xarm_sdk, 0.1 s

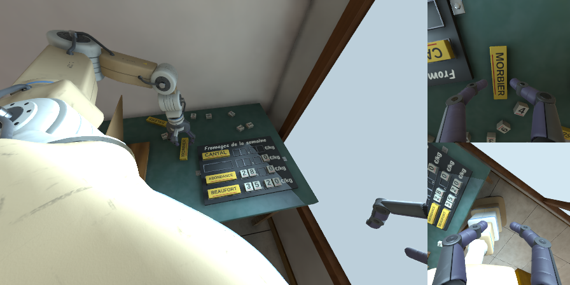R 293 -180 1134, 0 0 -100, -18 -98 0, 40, tips 0 -29 146, 0 28 147. L 291 415 906, 1 0 -100, -68 73 -1, 40, tips 0 29 146, 0 -28 147. Base. Head 40 52. Camera 74 50 1432, 47 39 -79, 64 -77 0
right.set_servo_cartesian([293.0, -180.0, 1134.2, 180.0, -0.2, -10.3])
right.set_gripper_position(271)
right.move_thumb(0.0, -28.6, 145.8)
right.move_index(0.0, 28.2, 146.9)
left.set_servo_cartesian([290.5, 415.4, 906.1, -179.5, 0.2, -137.2])
left.set_gripper_position(273)
left.move_thumb(0.0, 28.8, 145.9)
left.move_index(0.0, -28.2, 146.6)
base.move(0.0, 0.0, 0.0)
head.move(39.9, 52.3)

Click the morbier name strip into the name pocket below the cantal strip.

right.set_servo_cartesian([292.8, -179.9, 1134.3, 180.0, -0.2, -10.2])
right.set_gripper_position(269)
right.move_thumb(0.0, -28.9, 145.9)
right.move_index(0.0, 28.1, 147.0)
left.set_servo_cartesian([288.6, 415.8, 894.0, -179.5, 0.2, -137.2])
left.set_gripper_position(276)
left.move_thumb(0.0, 28.2, 145.9)
left.move_index(0.0, -28.6, 146.1)
base.move(0.2, -0.1, 0.0)
